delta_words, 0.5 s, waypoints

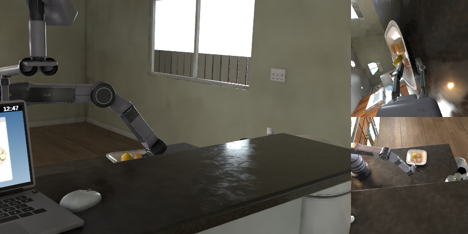R -99 505 1649, -22 53 82, 24 84 -48, 30. Camera 544, 1 19 98, 100 -4 0

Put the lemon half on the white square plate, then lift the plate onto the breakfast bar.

R left 10 down 11 away 27 tipaway 0 close 8
